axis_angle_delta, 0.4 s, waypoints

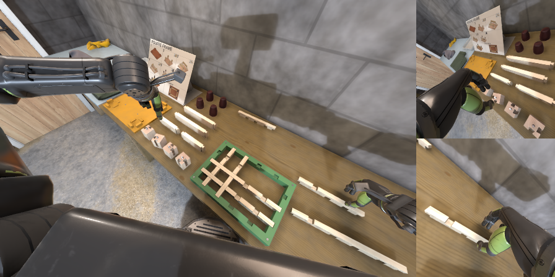R 324 -467 71, 0 0 -100, 90 -44 0, 38, tips 15 20 124, 24 73 125, 6 73 125, -10 40 67, -21 39 59. L 440 262 255, 0 0 -100, -87 -50 0, 28, tips 15 -25 125, 23 -68 126, 7 -68 126, -10 -40 66, -22 -39 60. Base. Camera 94 13 602, 60 11 -80, 19 -98 0

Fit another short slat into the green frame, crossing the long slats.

right position: 0.1 0.3 -4.9; rotation: 0.08 0.07 0.99 0.5; gripper: 3.8; thumb: 0.0 0.0 0.0; index: -0.1 0.0 0.0; middle: 0.0 0.0 0.0; ring: -0.1 0.0 0.0; little: -0.1 0.0 0.0
left position: 0.0 0.0 0.0; rotation: -1.00 0.06 0.00 0.1; gripper: 2.8; thumb: 0.0 0.0 0.0; index: 0.0 0.0 0.0; middle: 0.0 0.0 0.0; ring: 0.0 0.0 0.0; little: 0.0 0.0 0.0
base: 0.0 0.0 0.0
